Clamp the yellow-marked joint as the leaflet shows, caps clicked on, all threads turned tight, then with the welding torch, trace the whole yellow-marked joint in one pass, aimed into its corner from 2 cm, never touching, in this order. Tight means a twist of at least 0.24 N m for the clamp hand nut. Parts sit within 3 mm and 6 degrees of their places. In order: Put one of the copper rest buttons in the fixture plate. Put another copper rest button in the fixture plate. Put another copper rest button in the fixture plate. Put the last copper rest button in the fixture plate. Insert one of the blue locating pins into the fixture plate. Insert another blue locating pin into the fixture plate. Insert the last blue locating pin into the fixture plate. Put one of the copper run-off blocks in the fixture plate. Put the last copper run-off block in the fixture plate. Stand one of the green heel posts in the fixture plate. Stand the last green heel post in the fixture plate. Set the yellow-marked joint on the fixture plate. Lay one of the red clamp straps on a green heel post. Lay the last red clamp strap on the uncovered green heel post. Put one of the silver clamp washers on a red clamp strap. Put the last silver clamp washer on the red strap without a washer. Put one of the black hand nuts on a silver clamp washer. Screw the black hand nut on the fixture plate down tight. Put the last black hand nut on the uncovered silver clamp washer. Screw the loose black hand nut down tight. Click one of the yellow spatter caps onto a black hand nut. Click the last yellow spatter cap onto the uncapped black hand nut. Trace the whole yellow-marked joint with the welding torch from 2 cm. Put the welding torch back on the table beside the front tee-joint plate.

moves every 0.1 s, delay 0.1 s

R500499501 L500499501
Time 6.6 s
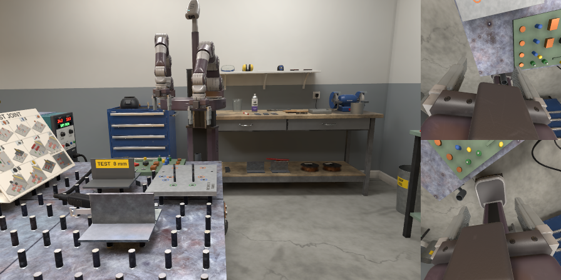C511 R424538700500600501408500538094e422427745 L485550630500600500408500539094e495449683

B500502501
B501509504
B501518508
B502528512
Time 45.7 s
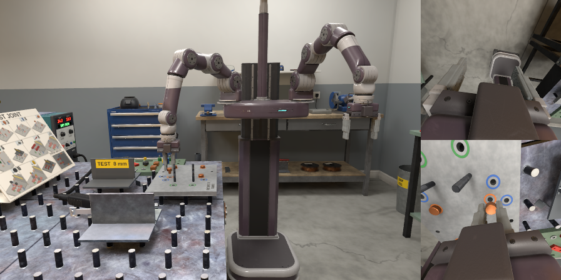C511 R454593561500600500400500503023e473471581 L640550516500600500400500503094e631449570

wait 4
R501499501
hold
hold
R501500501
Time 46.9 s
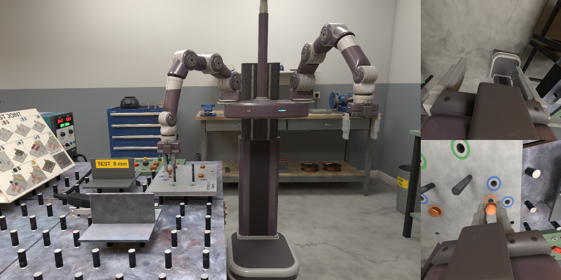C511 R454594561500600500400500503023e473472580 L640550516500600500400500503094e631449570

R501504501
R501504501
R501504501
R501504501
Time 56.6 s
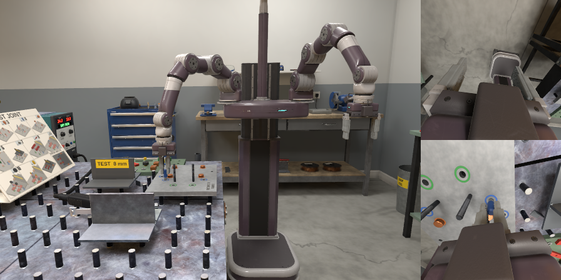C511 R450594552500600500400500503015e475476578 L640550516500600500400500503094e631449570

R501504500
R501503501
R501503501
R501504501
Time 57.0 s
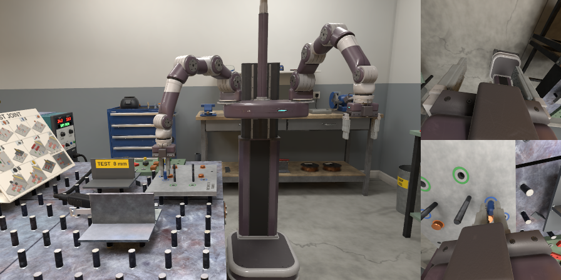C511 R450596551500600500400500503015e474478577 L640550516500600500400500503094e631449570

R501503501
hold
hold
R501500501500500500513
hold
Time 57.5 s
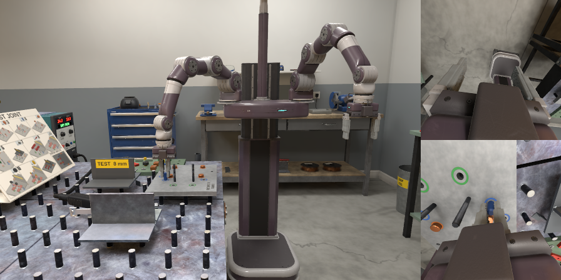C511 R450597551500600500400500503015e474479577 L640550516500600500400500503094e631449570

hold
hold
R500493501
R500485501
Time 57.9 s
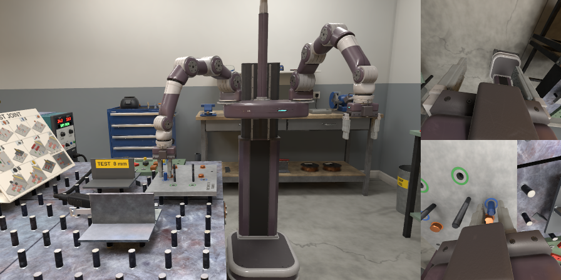C511 R450597551500600500400500503028e474479577 L640550516500600500400500503094e631449570

R500480504
R500481509
R499487518
R497495529
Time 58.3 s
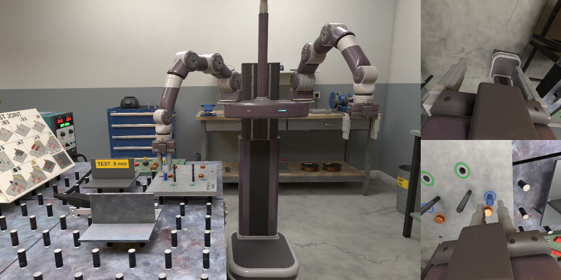C511 R450590554500600500400500503028e475473579 L640550516500600500400500503094e631449570

R495502541
R493504549
R493505555500500500503
R494505557e479496528 Le500502499
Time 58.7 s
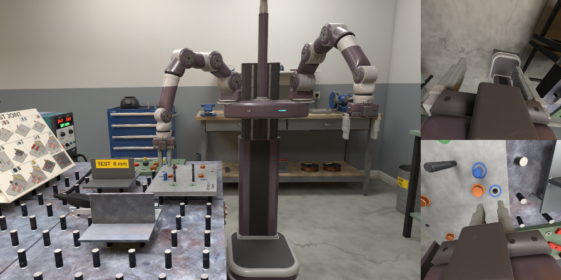C511 R448591571500600500400500503028e470469587 L640550516500600500400500503094e631449570

R494505557
R493505557
R493505557
R494505557
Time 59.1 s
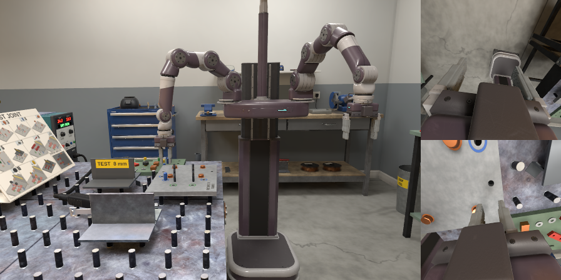C511 R445593594501600499400501503031e462468600 L640550516500600500400500503094e631449570

R494505557
R493505557
R493505557
R494506558
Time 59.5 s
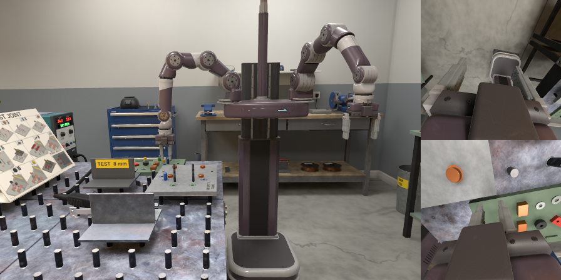C511 R442595616501600499400501503031e457469618 L640550516500600500400500503094e631449570

R494505558501500500503
R495505558
R495505556
R494505554
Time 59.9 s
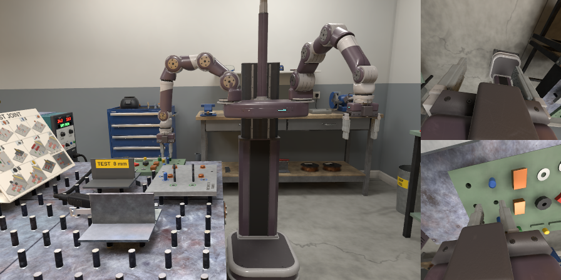C511 R439598639501600499400501503034e455472637 L640550516500600500400500503094e631449569

R495504546
R496503535
R498501521
R500500510
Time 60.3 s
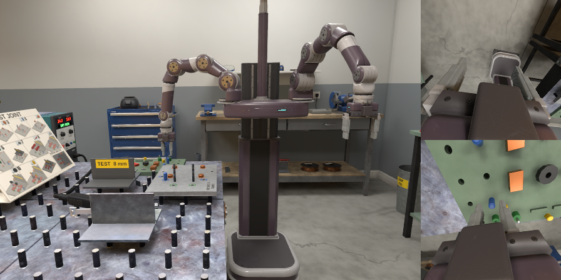C511 R437600656501600499400501503034e455475651 L640550517500600500400500503094e631449569

R500499503
hold
hold
R501505500501500501500
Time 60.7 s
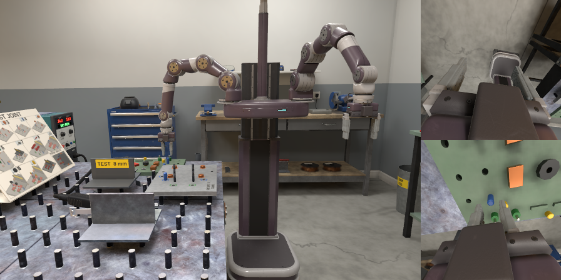C511 R437600657501600499400501503034e456475652 L640550516500600500400500503094e631449570

R501511500
R501514500501500501500
R501514500
R501513500
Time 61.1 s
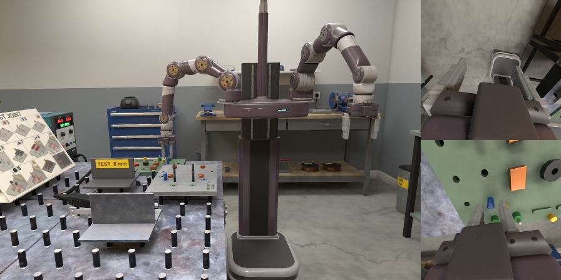C511 R437604657500600501400500503034e455479652 L640550516500600500400500503094e631449570

R502511500
R502506500
hold
hold
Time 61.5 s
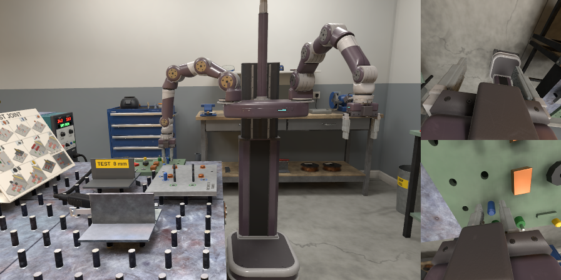C511 R437609657500600501400500503034e454483652 L640550516500600500400500503094e631449570

R501499501500500500473
hold
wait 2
R500497500
R500491500
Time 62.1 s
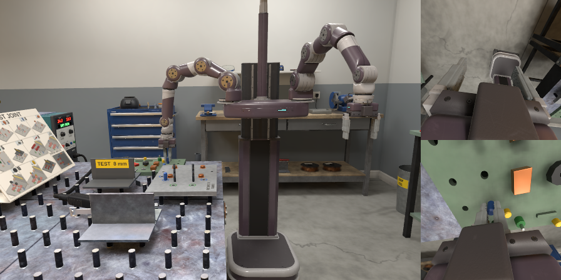C511 R437608657500600501400500503015e454483652 L640550516500600500400500503094e631449570

R501483500
R502479497
R502479491
R502482480
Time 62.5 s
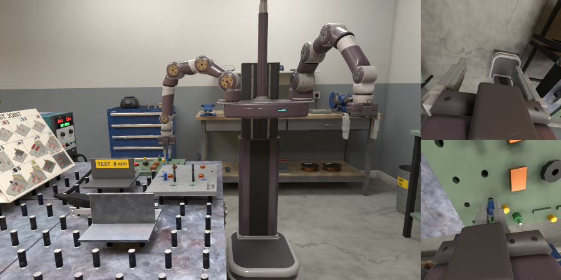C511 R437603657499600501400499503015e455478652 L640550517500600500400500503094e631449570

R503484468
R504484457
R505483450
R506484446499500500500
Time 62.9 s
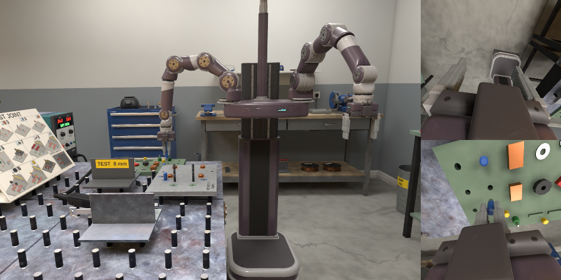C511 R438596645499600501400499503015e456471642 L640550517501600500400501503094e631449570

R506486445
R506489444
R506491444
R506494444
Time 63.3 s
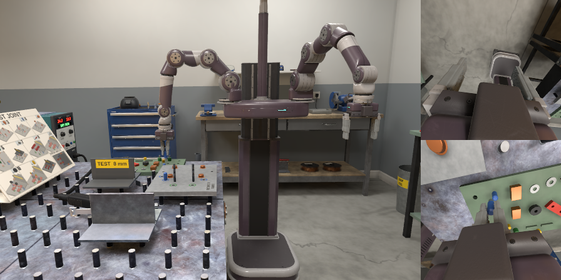C511 R440590622499600502400499503015e458465624 L640550516501600500400501503094e631449570

R506496443
R506498443
R505499443
R505500444
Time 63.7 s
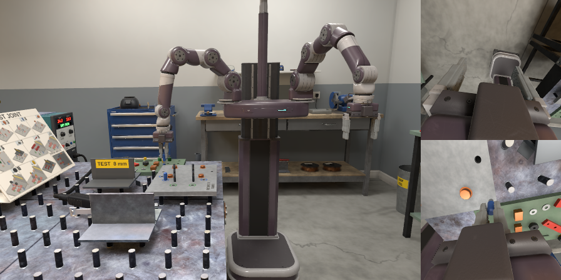C511 R442589599499600502400499503015e463465606 L640550516501600500400501503094e631449570

R506500444
R505499446
R505499449
R504499460
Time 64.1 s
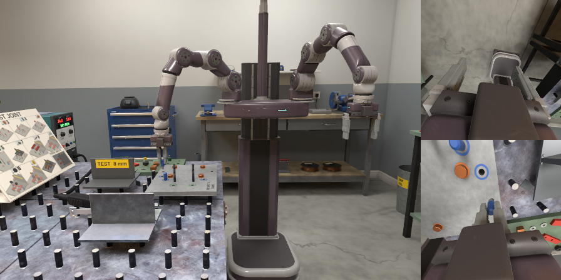C511 R443589576499600502400499503015e468468592 L640550516500600500400501503094e631449570

R504500473
R502499486
hold
R500498500499500500500
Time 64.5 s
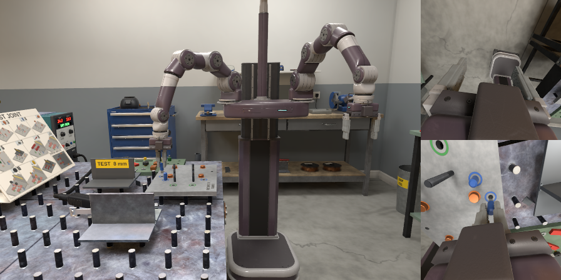C511 R445590564499600502400499503015e471471585 L640550516500600500400500503094e631449570

hold
hold
R501499501
R501501501
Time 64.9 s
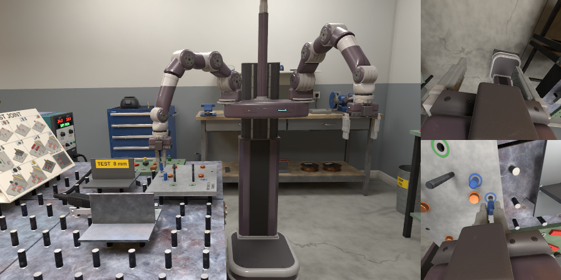C511 R444589564499600501400499503015e471471585 L640550516500600500400500503094e631449570

R501503501
R501504501499500499500
R501504502
R500504502
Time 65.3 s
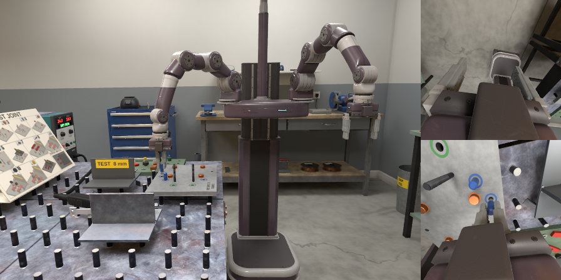C511 R445591564500600500400500503015e470472585 L640550516500600500400500503094e631449570

R501504501
R501504500
R501504501
R501504501
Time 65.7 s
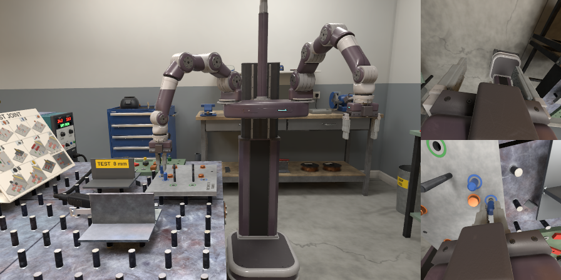C511 R445593564500600500400500503015e470474585 L640550516500600500400500503094e631449570

R501504501
R501504501
R500504501
R500504501
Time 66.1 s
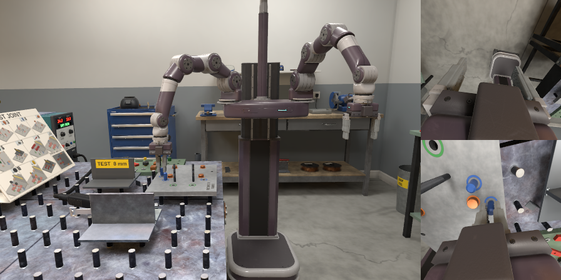C511 R445596564500600500400500503015e469476585 L640550516500600500400500503094e631449570

R501503501
R501501501
hold
hold
R501500501500500500513
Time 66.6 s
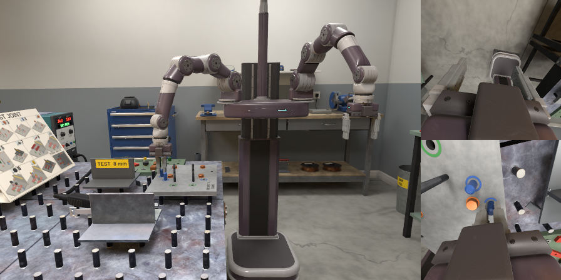C511 R445597564500600500400500503015e469477585 L640550516500600500400500503094e631449570

hold
hold
hold
R500493501
R500484501
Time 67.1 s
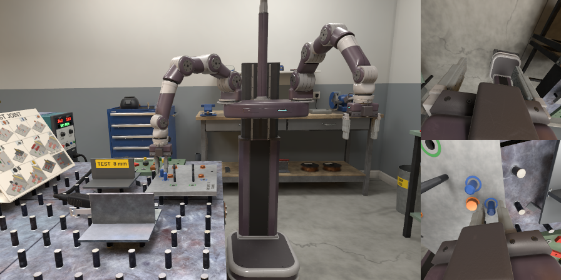C511 R445597564500600500400500503028e469478585 L640550516500600500400500503094e631449570

R500479504
R500481510
R499489521
R497498533
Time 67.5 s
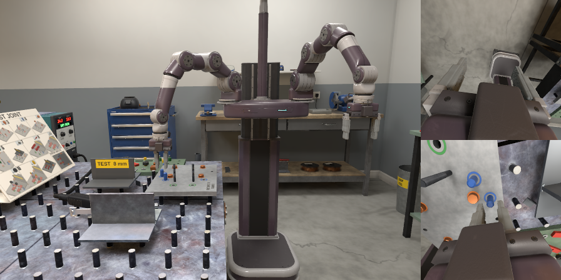C511 R444591565500600500400500503028e470472587 L640550516500600500400500503094e631449570

R495504545500500500503
R493507553
R493508557
R493508559
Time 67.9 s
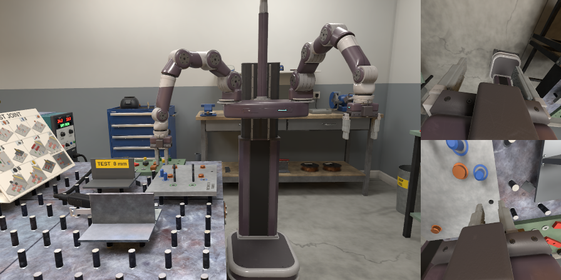C511 R442592582500600499400500503031e465469596 L640550516500600500400500503094e631449570

R494507559e481502536 Le500502499
R494508559
R494509558501500501503
R494510556
